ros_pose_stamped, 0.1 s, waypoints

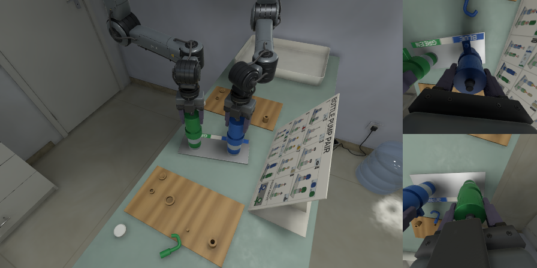R 243 -103 169, 0 0 -100, -36 -93 0, 59. L 327 45 169, 0 0 -100, 73 68 0, 59. Base. Camera 787 -214 724, -63 17 -76, 30 95 -4
right_pose: {position: {x: 0.2429, y: -0.1027, z: 0.1688}, orientation: {x: -0.983, y: 0.183, z: 0.001, w: 0.000}}
right_gripper: {position: 0.0594}
left_pose: {position: {x: 0.3271, y: 0.0450, z: 0.1694}, orientation: {x: 0.401, y: 0.916, z: -0.001, w: 0.000}}
left_gripper: {position: 0.0592}
base: {forward: 0.0000, left: 0.0000, turn_left: 0.000}

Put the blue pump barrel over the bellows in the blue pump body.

right_pose: {position: {x: 0.2447, y: -0.1030, z: 0.1673}, orientation: {x: -0.949, y: 0.314, z: 0.001, w: 0.000}}
right_gripper: {position: 0.0430}
left_pose: {position: {x: 0.3252, y: 0.0454, z: 0.1681}, orientation: {x: 0.519, y: 0.855, z: -0.001, w: 0.000}}
left_gripper: {position: 0.0423}
